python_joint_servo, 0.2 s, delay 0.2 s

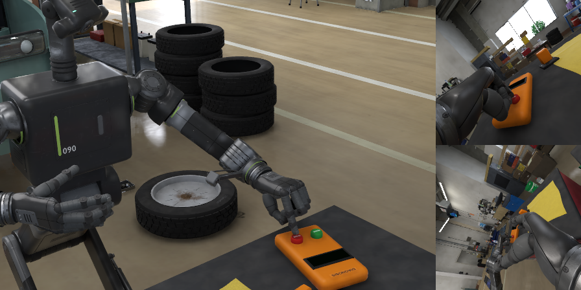R joints 33 36 1 113 -85 56 -106, 492 -166 227, -3 99 17, 98 6 -20, 96, tips 15 -12 123, 21 106 124, 4 106 125, -13 107 122, -28 104 102. L joints 46 34 -33 106 5 -60 43, 645 212 59, 61 0 -79, -79 -1 -61, 0, tips 21 -44 80, 17 -47 124, 6 -44 74, -10 -40 66, -22 -38 59. Torso joints 242. Camera 1447 -554 719, -75 54 -39, 60 80 -4
right.servo_j([0.574, 0.632, 0.017, 1.972, -1.490, 0.969, -1.845])
right.gripper.move(0.096)
right.move_thumb(0.015, -0.012, 0.123)
right.move_index(0.021, 0.106, 0.124)
right.move_middle(0.004, 0.106, 0.125)
right.move_ring(-0.013, 0.107, 0.122)
right.move_little(-0.028, 0.104, 0.102)
left.servo_j([0.799, 0.589, -0.581, 1.844, 0.088, -1.049, 0.758])
left.gripper.move(0.000)
left.move_thumb(0.021, -0.044, 0.080)
left.move_index(0.017, -0.047, 0.124)
left.move_middle(0.006, -0.044, 0.074)
left.move_ring(-0.010, -0.040, 0.066)
left.move_little(-0.022, -0.038, 0.059)
torso.move(0.242)

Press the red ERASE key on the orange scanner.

right.servo_j([0.574, 0.633, 0.018, 1.974, -1.490, 0.969, -1.844])
left.servo_j([0.902, 0.645, -0.543, 2.036, 0.219, -1.286, 0.733])
left.move_thumb(0.021, -0.045, 0.081)
left.move_index(0.018, -0.047, 0.124)
